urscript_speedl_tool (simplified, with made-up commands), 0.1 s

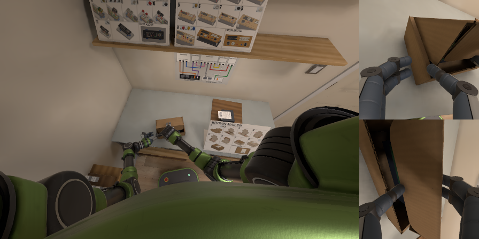R -86 901 391, -10 68 73, -9 -73 67, 54, tips 0 -32 145, 12 39 147, -12 39 147. L -213 945 357, 33 58 75, 94 -28 -20, 24, tips 0 21 145, 12 -20 146, -12 -20 146. Base. Camera 1031, 0 88 47, 100 0 0

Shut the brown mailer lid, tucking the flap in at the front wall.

right: speedl(in_tool([0.000, 0.000, 0.000, 0.00, 0.00, 0.00]), a=5)
right: rq_move(179)
right: set_thumb([0.000, 0.018, -0.005])
right: set_index([0.000, -0.016, -0.002])
right: set_middle([0.000, -0.016, -0.004])
left: speedl(in_tool([0.000, 0.000, 0.000, 0.00, 0.00, 0.00]), a=5)
left: rq_move(208)
left: set_thumb([0.000, 0.000, 0.000])
left: set_index([0.000, 0.000, 0.000])
left: set_middle([0.000, 0.000, 0.000])
set_base([0.000, 0.000, 0.00])
